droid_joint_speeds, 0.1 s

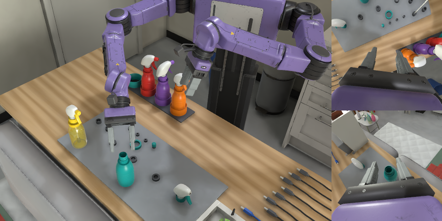R joints 82 41 90 73 72 34 -2, 754 -187 175, 72 39 -58, 47 -88 0, 52. L joints 87 16 104 99 -68 -105 -120, 474 -75 241, 23 -25 -94, -82 -57 -5, 55. Torso joints 809. Base. Camera 1347 182 945, -69 -27 -67, -36 93 0

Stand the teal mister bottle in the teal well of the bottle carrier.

[-0.01, -0.03, -0.01, -0.03, -0.01, -0.01, 0.02, 0.45, 0.00, 0.00, 0.00, 0.00, 0.00, 0.00, 0.00, 0.42, 0.000, 0.000, 0.000, 0.00]
